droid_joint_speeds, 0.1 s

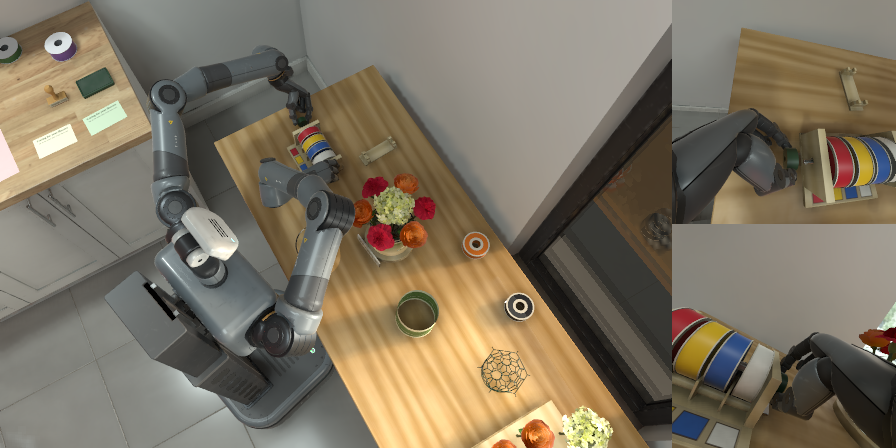R joints 122 8 -107 93 -122 88 -39, 511 119 54, 54 -2 -84, 79 -33 51, 15, tips 16 25 123, 25 67 125, 6 45 64, -14 43 56. L joints 93 79 -108 79 145 -63 19, 570 327 50, -50 -61 -62, -80 5 60, 13, tips 16 -26 123, 25 -66 125, 6 -45 64, -14 -42 57. Torso joints 580. Base. Camera 43 -502 1558, 22 30 -93, 73 -68 -4

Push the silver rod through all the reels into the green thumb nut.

[0.00, 0.00, 0.00, 0.01, 0.00, 0.01, 0.00, 1.00, 0.000, 0.000, 0.000, 0.000, 0.000, 0.000, 0.000, 0.000, 0.000, 0.000, 0.000, 0.000, 0.15, 0.15, -0.11, 0.38, -0.17, 0.20, 0.28, 1.00, 0.000, 0.000, 0.000, 0.000, 0.000, 0.000, 0.000, 0.000, 0.000, 0.000, 0.000, 0.000, 0.000, 0.000, 0.000, 0.00]
